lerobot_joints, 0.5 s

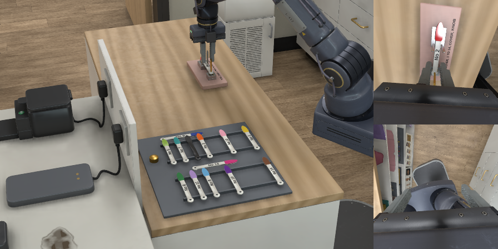R joints -30 -13 4 114 -16 90 53, 251 -170 281, 0 0 -100, -31 -95 0, 110. L joints -6 44 -4 76 -19 63 -21, 566 205 77, 0 0 -100, -54 -84 0, 18. Torso joints 495. Base. Camera -666 1672 1000, 57 -63 -53, -75 -66 -2
{"right_j1.pos": -30.3, "right_j2.pos": -12.9, "right_j3.pos": 3.6, "right_j4.pos": 113.9, "right_j5.pos": -15.6, "right_j6.pos": 90.3, "right_j7.pos": 53.0, "right_grip.pos": 100, "left_j1.pos": -5.8, "left_j2.pos": 43.9, "left_j3.pos": -4.2, "left_j4.pos": 75.6, "left_j5.pos": -19.1, "left_j6.pos": 62.9, "left_j7.pos": -20.9, "left_grip.pos": 17, "t1.pos": 495.0, "forward.pos": 0.0, "left.pos": 0.0, "turn_left.pos": 0.0}

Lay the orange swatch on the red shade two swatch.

{"right_j1.pos": -30.3, "right_j2.pos": -12.9, "right_j3.pos": 3.6, "right_j4.pos": 113.9, "right_j5.pos": -15.6, "right_j6.pos": 90.3, "right_j7.pos": 53.0, "right_grip.pos": 100, "left_j1.pos": -1.2, "left_j2.pos": 30.4, "left_j3.pos": -5.0, "left_j4.pos": 85.6, "left_j5.pos": -19.4, "left_j6.pos": 64.4, "left_j7.pos": -27.3, "left_grip.pos": 17, "t1.pos": 494.9, "forward.pos": 0.0, "left.pos": 0.0, "turn_left.pos": 0.0}
